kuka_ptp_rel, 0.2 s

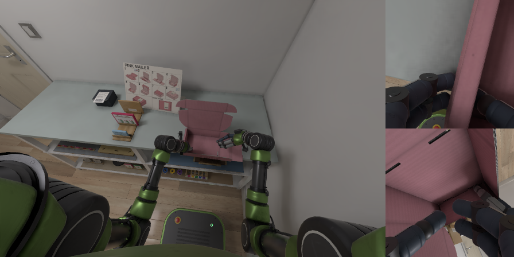R joints 3 -1 117 24 -74 -136, 518 -96 906, 9 76 -65, -90 35 28, 7, tips 0 -12 146, 12 11 147, -12 12 147. L joints -10 -7 117 30 -81 103, 484 120 821, 33 10 -94, 14 -99 -6, 7, tips 0 21 142, 12 -2 144, -12 -5 144. Torso joints 590. Base. Head 7 54. Camera 104 9 1586, 58 7 -81, 12 -99 0

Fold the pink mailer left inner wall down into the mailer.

R: PTP_REL {A1 0.70, A2 0.85, A3 -0.41, A4 -0.63, A5 0.29, A6 -7.74}
R: GRIP(6.7)
L: GRIP(0.0)
